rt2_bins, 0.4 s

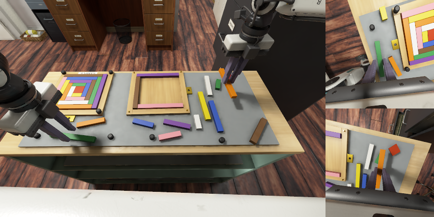R 554 -242 83, 0 0 -100, 9 -100 0, 18. L 326 314 49, 0 0 -100, 100 -9 0, 27. Base. Head 2 55. Camera 142 2 462, 58 2 -82, 3 -100 0

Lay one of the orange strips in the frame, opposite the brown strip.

0 128 204 128 127 128 126 255 128 128 128 128 128 128 202 128 128 128 128 128
